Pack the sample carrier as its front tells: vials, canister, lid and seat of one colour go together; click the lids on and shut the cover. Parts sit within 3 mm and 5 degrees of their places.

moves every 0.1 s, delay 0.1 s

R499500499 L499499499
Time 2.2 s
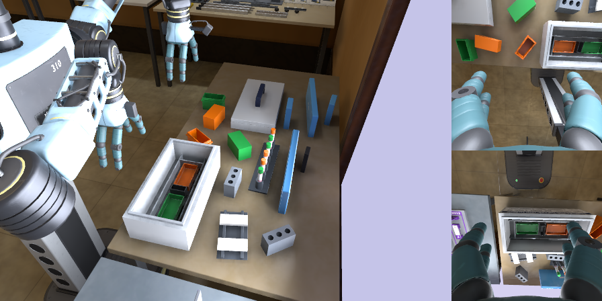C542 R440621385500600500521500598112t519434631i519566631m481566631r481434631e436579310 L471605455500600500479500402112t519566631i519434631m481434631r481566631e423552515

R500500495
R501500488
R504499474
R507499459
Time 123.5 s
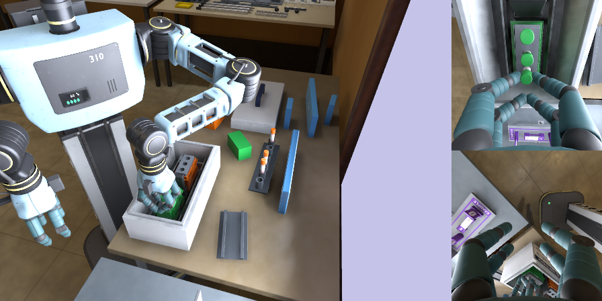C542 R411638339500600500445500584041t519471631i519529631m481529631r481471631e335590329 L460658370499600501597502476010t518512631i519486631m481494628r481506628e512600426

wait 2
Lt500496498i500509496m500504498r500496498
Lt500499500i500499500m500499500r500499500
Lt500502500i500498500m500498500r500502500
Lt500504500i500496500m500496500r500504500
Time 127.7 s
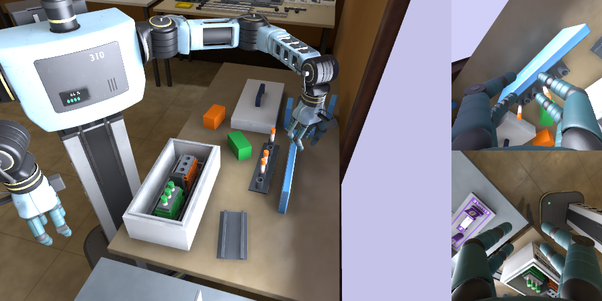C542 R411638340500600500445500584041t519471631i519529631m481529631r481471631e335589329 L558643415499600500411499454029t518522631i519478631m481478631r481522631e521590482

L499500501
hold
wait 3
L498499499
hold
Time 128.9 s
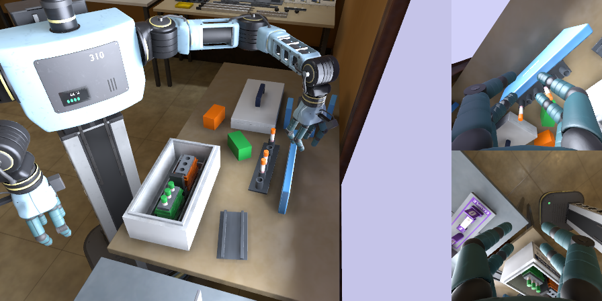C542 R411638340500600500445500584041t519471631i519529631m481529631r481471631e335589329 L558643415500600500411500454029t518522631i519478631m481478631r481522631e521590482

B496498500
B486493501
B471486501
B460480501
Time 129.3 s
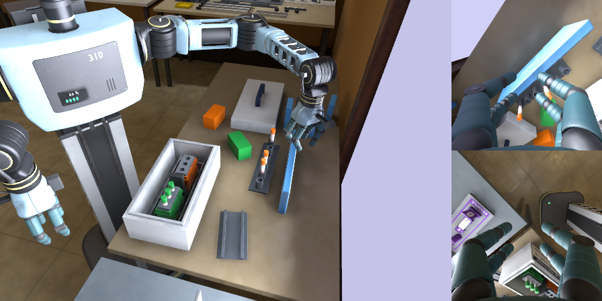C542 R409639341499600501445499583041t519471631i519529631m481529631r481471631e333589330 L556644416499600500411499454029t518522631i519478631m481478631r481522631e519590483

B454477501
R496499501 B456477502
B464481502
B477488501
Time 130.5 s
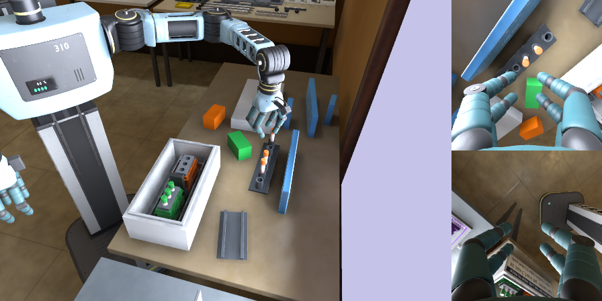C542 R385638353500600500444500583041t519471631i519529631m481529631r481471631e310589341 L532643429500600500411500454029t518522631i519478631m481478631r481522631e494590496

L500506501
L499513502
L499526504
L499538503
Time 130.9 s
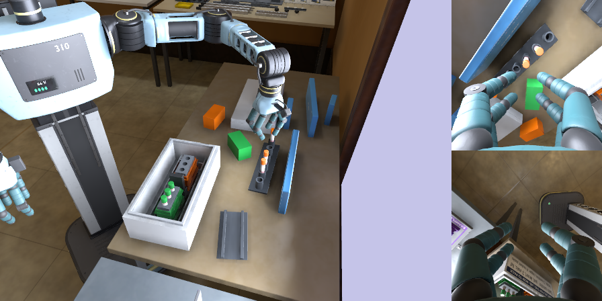C542 R385638353500600500444500583041t519471631i519529631m481529631r481471631e310589341 L532646429500600500411500454029t518522631i519478631m481478631r481522631e494590496

L499544503
L499544501
L499536501
L498527501
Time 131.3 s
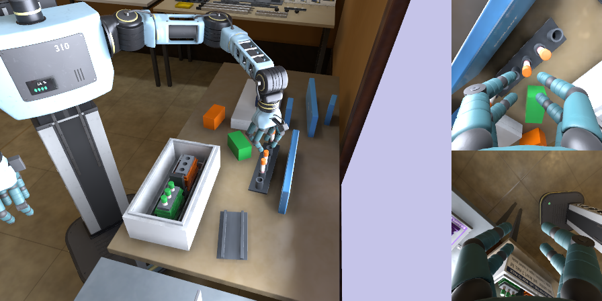C542 R385638353500600500444500583041t519471631i519529631m481529631r481471631e310589342 L532659430499600500411500454029t518522631i519478631m481478631r481522631e494593496

L498515501
L499507501
hold
hold
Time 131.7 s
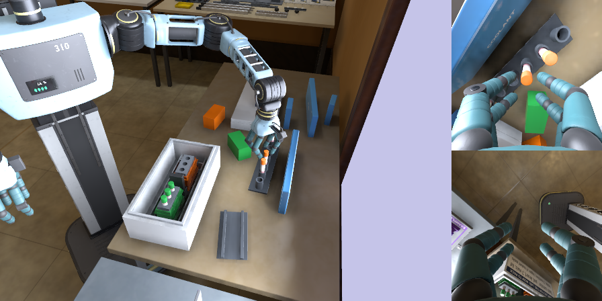C542 R385638353500600500444500583041t519471631i519529631m481529631r481471631e310589342 L532665430500600500411500454029t518522631i519478631m481478631r481522631e494594495

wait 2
Lt500489500i500511500m500510500r500489500
Lt500498499i500504499m500504499r500496499
Lt500497500i500503500m500503500r500497500
Lt500496500i500505500m500504500r500495500
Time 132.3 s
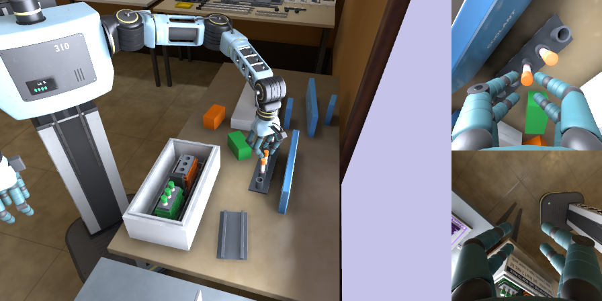C542 R385638353500600500444500583041t519471631i519529631m481529631r481471631e310589341 L532665430500600500411500454017t518516631i519483631m481483631r481517631e494595495

Lt500497501i500504501m500503501r500496501
Lt500496500i500504500m500504500
Lt500499500i500501500m500501500r500499500
Lt500495498i500507497m500506498r500494497
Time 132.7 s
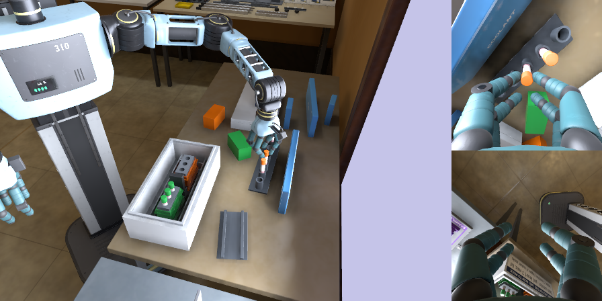C542 R385638353500600500444500583041t519471631i519529631m481529631r481471631e310589341 L532665430500600500411500454013t518515631i519485631m481486631r481513631e494595495

Lt500491496i500513494m500511495r500488494
Lt500489495i500517492m500514493r500485493
L499495500i500516493m500511495r500489495
L499488500
L499480500
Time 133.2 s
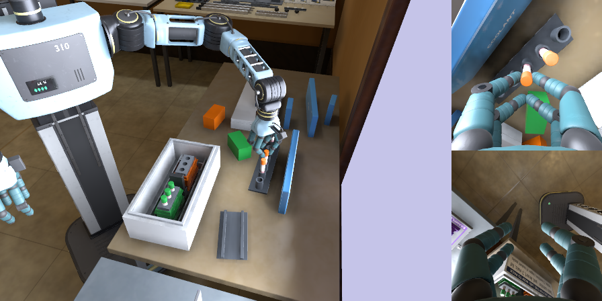C542 R385638353500600500444500583041t519471631i519529631m481529631r481471631e310589341 L532665430500600500411500454010t518513630i519487631m481493628r481505627e494594495

L499473500i500516493
L497464500500501500500
L493455499500502500500
L485448497500503500500
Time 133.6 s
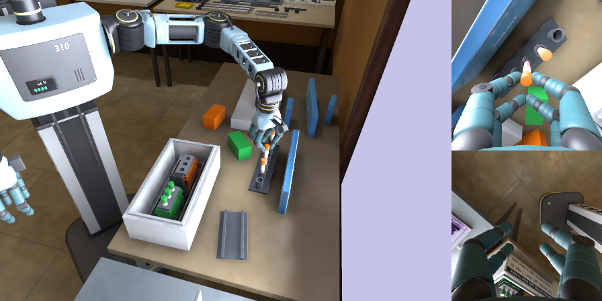C542 R385638353500600500444500583041t519471631i519529631m481529631r481471631e310589341 L532657430500600500411500454010t518513630i519487631m481493628r481505627e494593496

L473447493500504500500
L461451489500506500500
L449459486500506500500
L441470484501507500500
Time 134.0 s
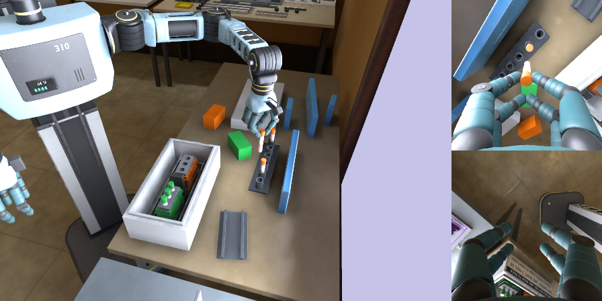C542 R385638353500600500444500583041t519471631i519529631m481529631r481471631e310589341 L525641428500600499409500458010t518513630i519487631m481493628r481505627e494590498

L436480482501507501500
L433489481501507501500
L432494481500507501500e505497486
L432498481500507501500
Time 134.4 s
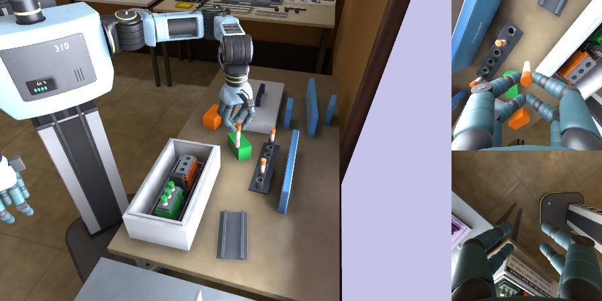C542 R385638353500600500444500583041t519471631i519529631m481529631r481471631e310589341 L506633422501600500407501464010t518513630i519487631m481493628r481505627e494589497

L431500481500507501500
L432503481500507501500
L432505482500506501500
L440508484500505501500
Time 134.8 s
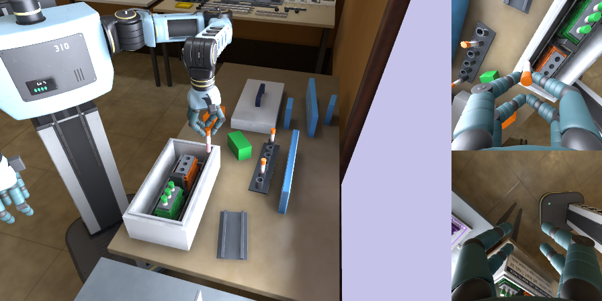C542 R385638353500600500444500583041t519471631i519529631m481529631r481471631e310589341 L485633416501600500404501472010t518513630i519487631m481493628r481505627e496588491

L454510488
L469509492
hold
hold
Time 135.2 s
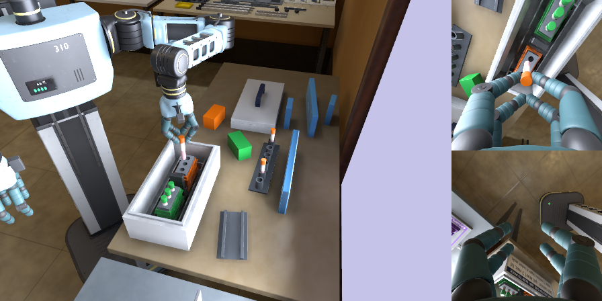C542 R385638353500600500444500583041t519471631i519529631m481529631r481471631e310589341 L469636411501600501403501476010t518513630i519487631m481493628r481505627e497590482

L497501501
hold
hold
hold
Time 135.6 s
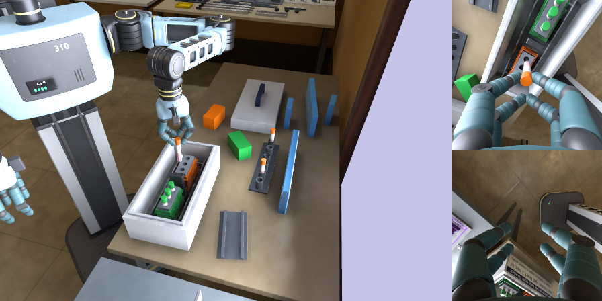C542 R385638353500600500444500583041t519471631i519529631m481529631r481471631e310589341 L468636411500600500403500476010t518513630i519487631m481493628r481505627e497591481

hold
hold
L501500501
hold
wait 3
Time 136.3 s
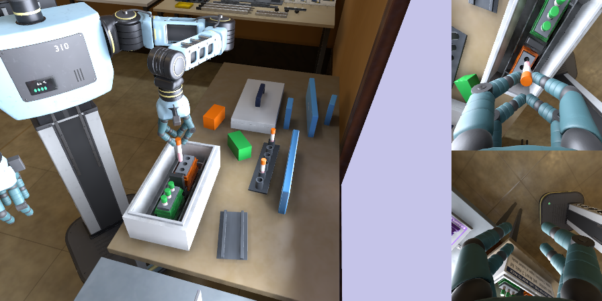C542 R385638353500600500444500583041t519471631i519529631m481529631r481471631e310589341 L468637411500600500403500476010t518513630i519487631m481493628r481505627e497591481

L499507501
L499514501500500499500
L499521501
L499523501
L499521501
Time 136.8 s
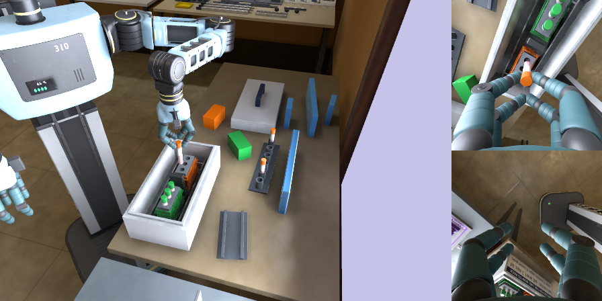C542 R385638353500600500444500583041t519471631i519529631m481529631r481471631e310589341 L468640411501600501403501476010t518513630i519487631m481493628r481505627e497592481

L499518501
L499512501
hold
hold
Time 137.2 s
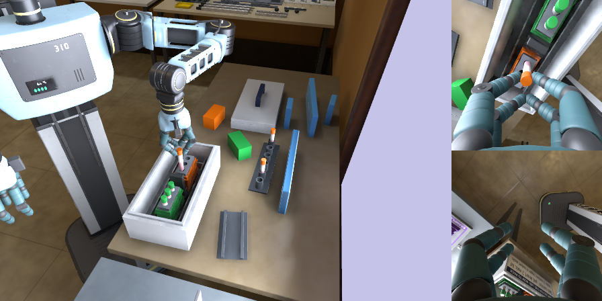C542 R385638353500600500444500583041t519471631i519529631m481529631r481471631e310589341 L468646411501600501403501476010t518513630i519487631m481493628r481505627e497594481

hold
hold
L500507500500500499500
L500516500
L500525500
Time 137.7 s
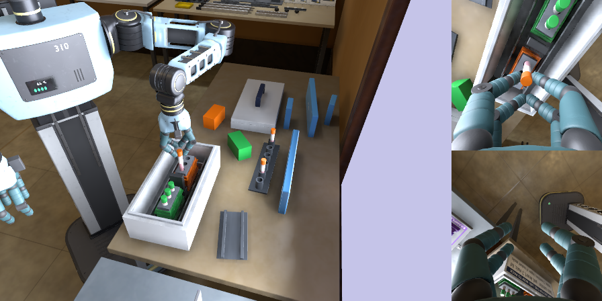C542 R385638353500600500444500583041t519471631i519529631m481529631r481471631e310589341 L468647411501600501403501476010t518513630i519487631m481493628r481505627e497594481

L499529500
L499525501
L499518501
L499511501
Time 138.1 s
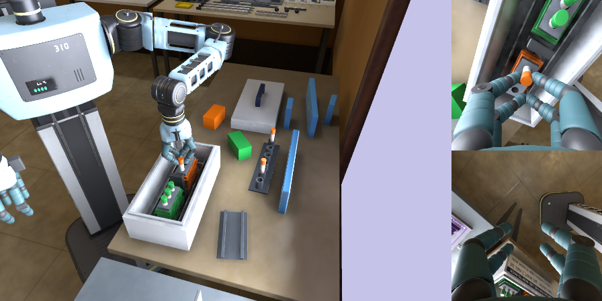C542 R385638353500600500444500583041t519471631i519529631m481529631r481471631e310589341 L468656411502600501403502476010t518513630i519487631m481493628r481505627e496597481

hold
hold
hold
hold
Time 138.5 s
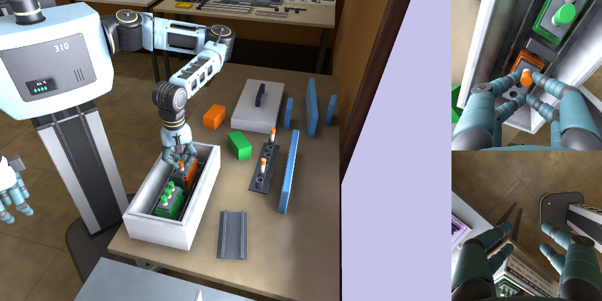C542 R385638353500600500444500583041t519471631i519529631m481529631r481471631e310589341 L468659411502600501403502476010t518513630i519487631m481493628r481505627e496598481

L500499501t500493498i500513495m500506498r500495498
Lt500498499i500504498m500502499r500498499
Lt500501500i500499500m500499500r500501500
Lt500503500i500497500m500497500r500503500
Lt500505500i500495500m500495500r500505500
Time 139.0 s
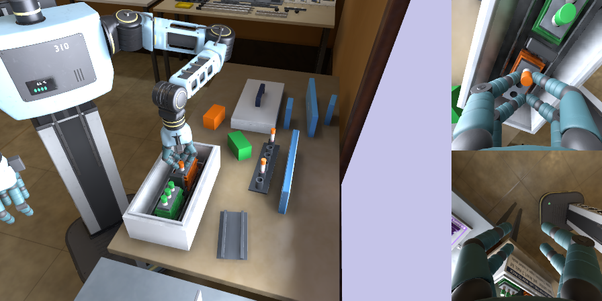C542 R385638353500600500444500583041t519471631i519529631m481529631r481471631e310589341 L468659411502600501403502476012t518514630i519485631m481493628r481506628e496598481

Lt500508500i500492500m500490502r500511502
Lt500506500i500494500m500489502r500512502
Lm500490502r500511502
hold
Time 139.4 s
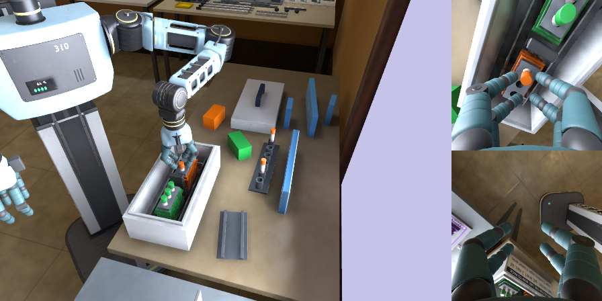C542 R385638353500600500444500583041t519471631i519529631m481529631r481471631e310589341 L468659411502600501403502476026t518521630i519479631m481485629r481515629e496598481

Lm500496501r500504501
L499498500t500500501
L499492500r500502501
L500484501
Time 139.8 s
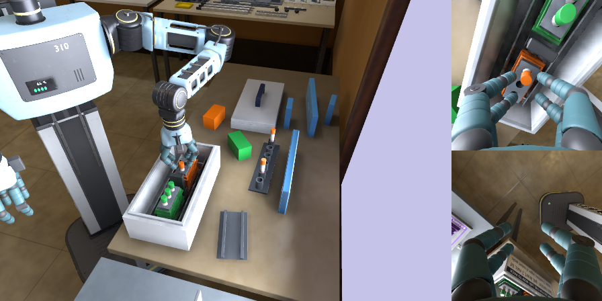C542 R385638353500600500444500583041t519471631i519529631m481529631r481471631e310589341 L468658411502600501403502476028t518522631i519478631m481478631r481521630e496598481

L505474502
L513467503e501484505
L530469506
L547477508500501500500
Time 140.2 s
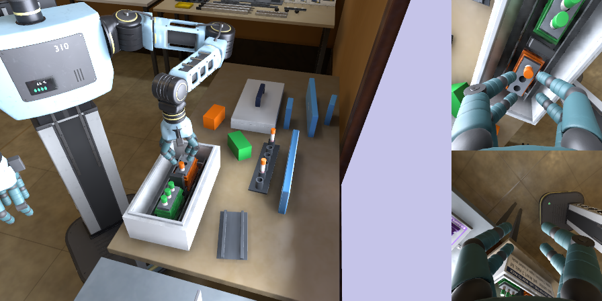C542 R385638353500600500444500583041t519471631i519529631m481529631r481471631e310589341 L469652411502600501403502476028t518522631i519478631m481478631r481522631e496596482

L560487511
L567494512
L570497513500501500500
L570499513500501500500
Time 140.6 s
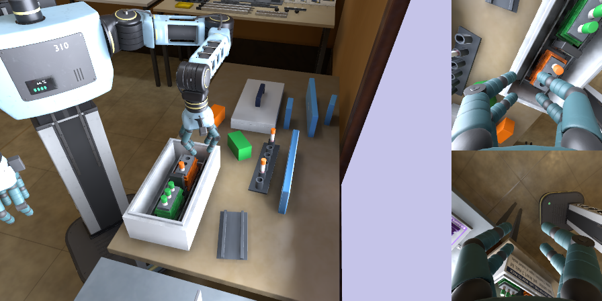C542 R385638353500600500444500583041t519471631i519529631m481529631r481471631e310589342 L486646413501600500403501477028t518522631i519478631m481478631r481522631e496592489

L570500513500501500500
L570501513
L569503513
L566506512500501499500
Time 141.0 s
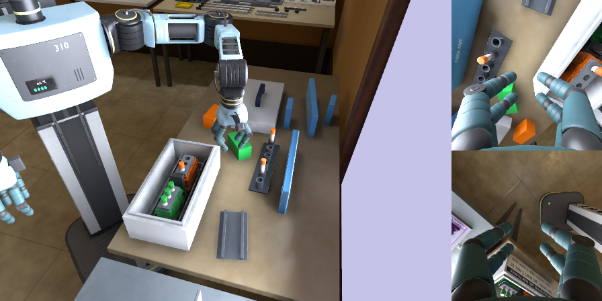C542 R385638353500600500444500583041t519471631i519529631m481529631r481471631e310589342 L509646417500600501402500478028t518522631i519478631m481478631r481522631e495591492

L553509510
L538510507
L521508504500500499500
L510504502
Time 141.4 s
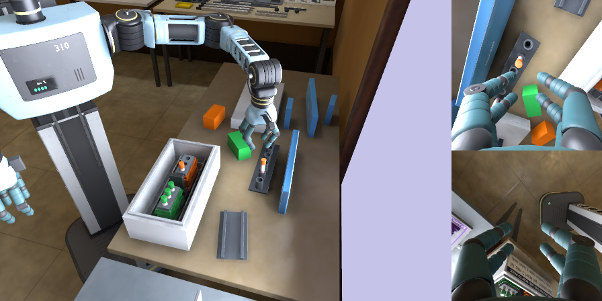C542 R385638353500600500444500583041t519471631i519529631m481529631r481471631e310589342 L527648420500600500402500479028t518522631i519478631m481478631r481522631e496592490

hold
hold
hold
hold
hold
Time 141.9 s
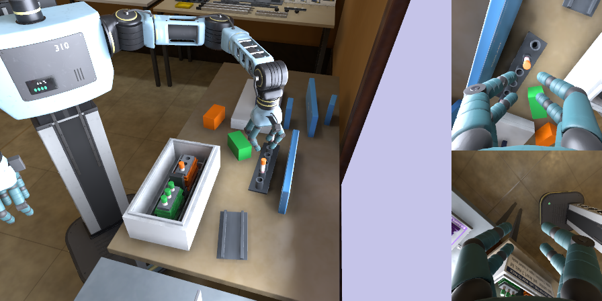C542 R385638353500600500444500583041t519471631i519529631m481529631r481471631e310589342 L530650421500600501402500478028t518522631i519478631m481478631r481522631e496592489

hold
L498499500
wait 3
L499503501
L499509501
L499519501499500500500
L499527501
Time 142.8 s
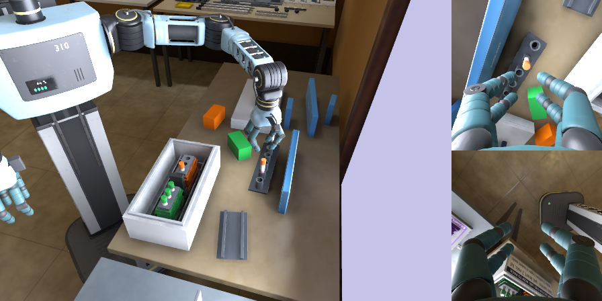C542 R385638353500600500444500583041t519471631i519529631m481529631r481471631e310589342 L530651421500600501402500478028t518522631i519478631m481478631r481522631e496593489

L499531501
L498530501
L498525501
L499518501
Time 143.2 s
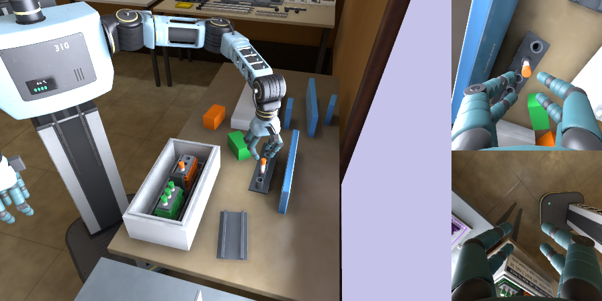C542 R385638353500600500444500583041t519471631i519529631m481529631r481471631e310589342 L530660421500600500402500478028t518522631i519478631m481478631r481522631e495595489

L499510501
hold
hold
hold
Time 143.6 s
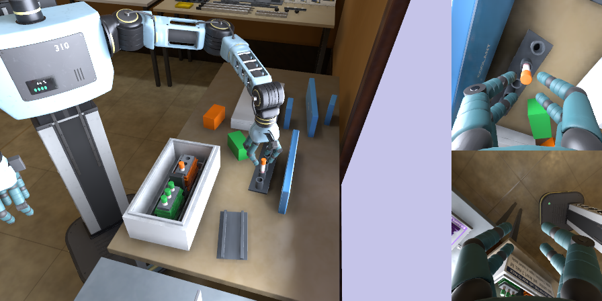C542 R385638353500600500444500583041t519471631i519529631m481529631r481471631e310589342 L530664421500600500402500478028t518522631i519478631m481478631r481522631e495596489

hold
Lt500494500i500511500m500510500r500489500
hold
Lt500494500i500507500m500505500r500495500
Lt500494500i500504500m500505500r500496500
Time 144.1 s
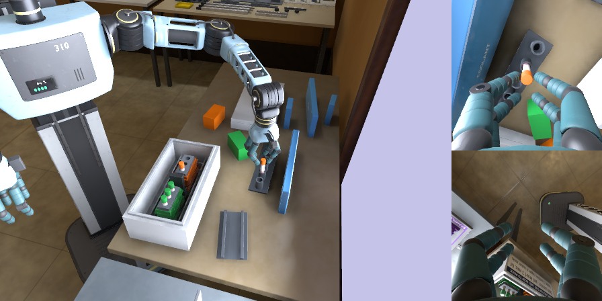C542 R385638353500600500444500583041t519471631i519529631m481529631r481471631e310589342 L530665421500600500402500478016t518517631i519486631m481485631r481514631e495596489

Lt500496499i500503499m500504499r500496499
Lt500494497i500510496m500510496r500489496
Lt500491495i500517492m500514493r500485493
Li500517492r500487494
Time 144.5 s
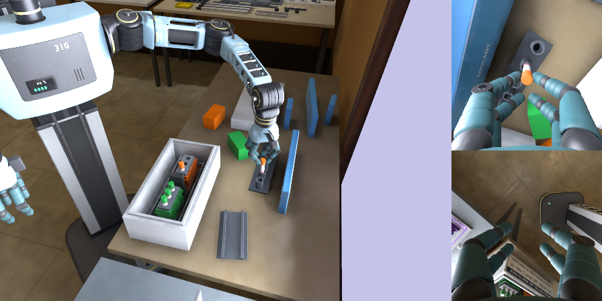C542 R385638353500600500444500583041t519471631i519529631m481529631r481471631e310589342 L530665421500600500402500478011t518514631i519487631m481491629r481508629e495596489

L499496500t500490497i500517493m500509496r500490496
L499488500r500491496
L499479500
L499471501t500490496i500516493
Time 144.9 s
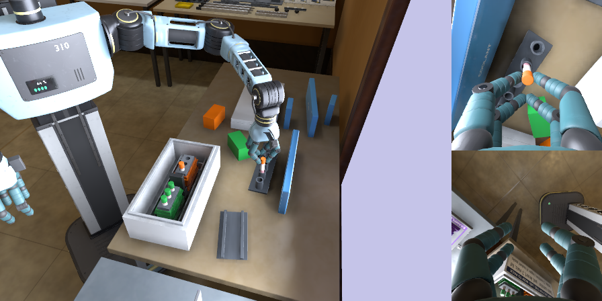C542 R385638353500600500444500583041t519471631i519529631m481529631r481471631e310589342 L530663421500600500402500478010t518514631i519488631m481494628r481505628e495596489

L496462501
L492451500
L482444499e500484507
L468443499500499501500e499485509
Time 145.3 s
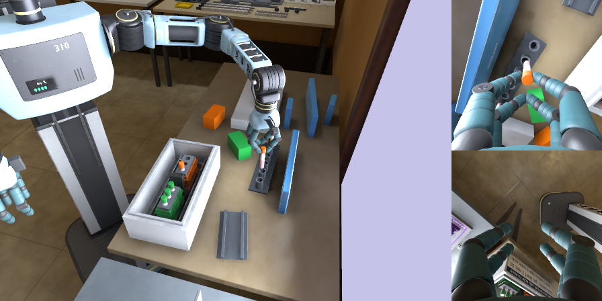C542 R385638353500600500444500583041t519471631i519529631m481529631r481471631e310589342 L529650421501600499402500478010t518514631i519488631m481494628r481505628e495593490

L454450498e499486509
L442462498
L434474497
L429485497
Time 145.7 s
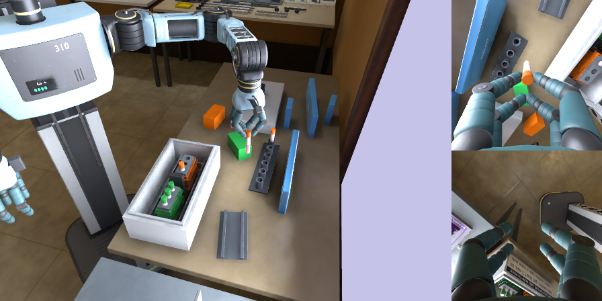C542 R385638353500600500444500583041t519471631i519529631m481529631r481471631e310589341 L515635420500600499403500478010t518514631i519488631m481494628r481505628e495589494

L426492496500499501500
L425497497
L425501497
L426505497500499501500
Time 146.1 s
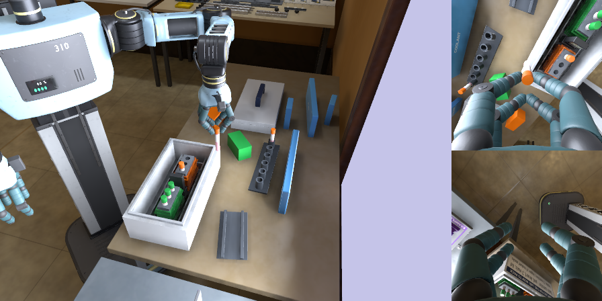C542 R385638353500600500444500583041t519471631i519529631m481529631r481471631e310589341 L492632418501600499403501477010t518514631i519488631m481494628r481505628e495588495

L434508497
L448510498
L466510499
L481507500
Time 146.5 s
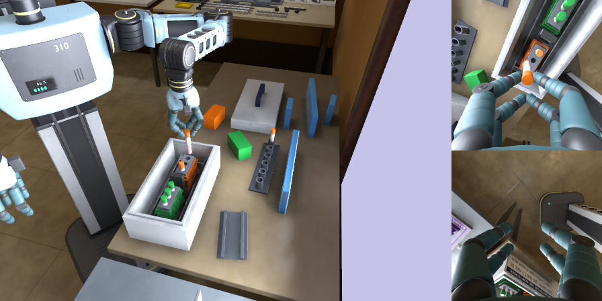C542 R385638353500600500444500583041t519471631i519529631m481529631r481471631e310589341 L472635417501600499403501476010t518514631i519488631m481494628r481505628e496589491

hold
hold
hold
hold
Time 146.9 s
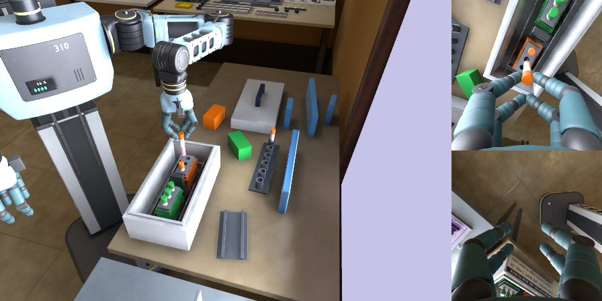C542 R385638353500600500444500583041t519471631i519529631m481529631r481471631e310589341 L469636417500600499403500476010t518514631i519488631m481494628r481505628e496590489

hold
L499506500501500501500
L499514500
L500520500501500502500
L500522501
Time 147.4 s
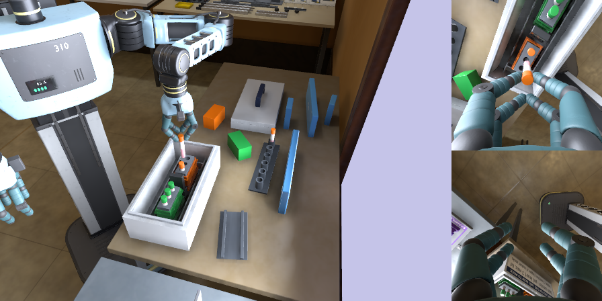C542 R385638353500600500444500583041t519471631i519529631m481529631r481471631e310589341 L469639417499600500403499476010t518514631i519488631m481494628r481505628e496590489

L499521501e499503499
L499518501
L499512501
hold
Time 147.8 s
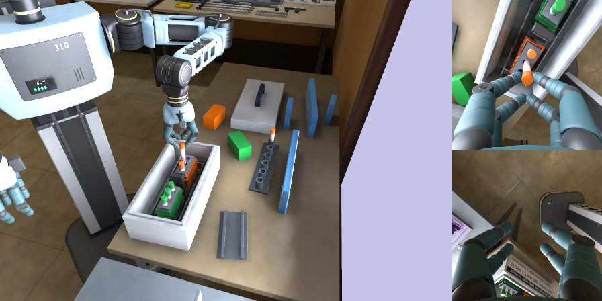C542 R385638353500600500444500583041t519471631i519529631m481529631r481471631e310589342 L469645417498600500403498476010t518514631i519488631m481494628r481505628e496592489

hold
hold
hold
L500508501500499500500
L501518501
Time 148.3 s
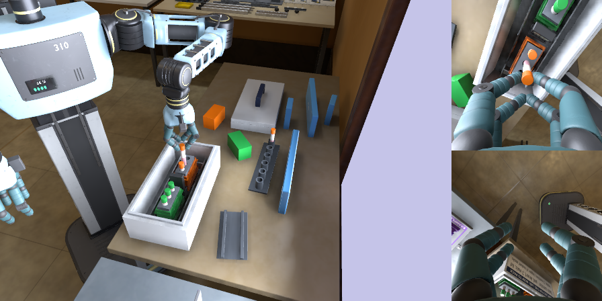C542 R385638353500600500444500583041t519471631i519529631m481529631r481471631e310589342 L469646417498600500403498476010t518514631i519488631m481494628r481505628e496592489

L501527501
L500530501
L499525501
L498518501
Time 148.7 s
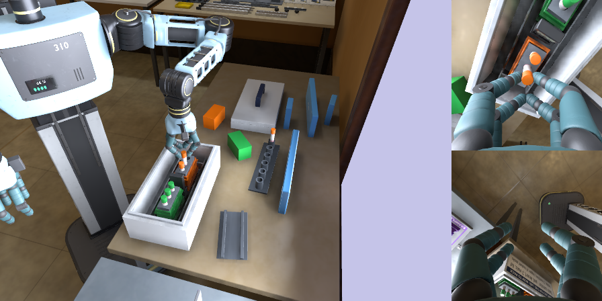C542 R385638353500600500444500583041t519471631i519529631m481529631r481471631e310589342 L470655417498600501403498475010t518514631i519488631m481494628r481505628e495594489

L499510501
hold
hold
hold
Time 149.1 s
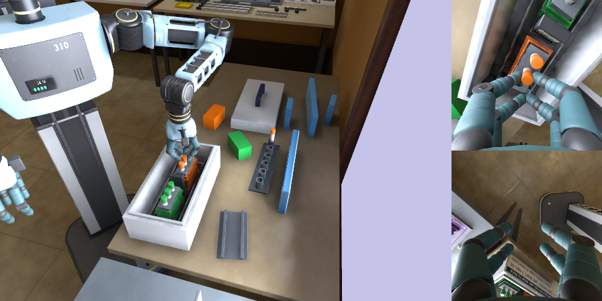C542 R385638353500600500444500583041t519471631i519529631m481529631r481471631e310589342 L470658417498600500403498475010t518514631i519488631m481494628r481505628e495596489

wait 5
Lt500495498i500509496m500504498r500496498
Lt500499500i500499500m500499500r500499500
Lt500502500i500498500m500498500r500502500
Lt500504500i500496500m500496500r500504500
Lt500509500i500492500m500490501r500512501
Li500492500m500489502r500513502
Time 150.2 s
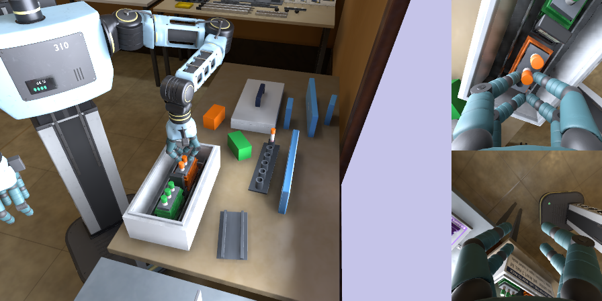C542 R385638353500600500444500583041t519471631i519529631m481529631r481471631e310589342 L470658417498600500403498475015t518516631i519485631m481491628r481507629e495596489

Lt500504500i500494500m500490502r500512502
Lm500493501
Lm500496501r500504501
Lm500497501
